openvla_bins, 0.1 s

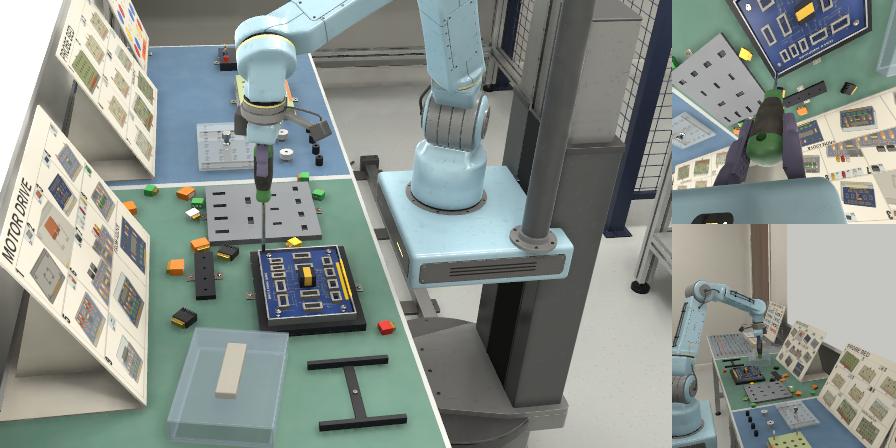R -114 -89 1331, -7 83 55, -11 54 -83, 31. Base. Camera 852, 4 -84 -54

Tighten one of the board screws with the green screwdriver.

128 130 128 128 128 128 1 128 128 128
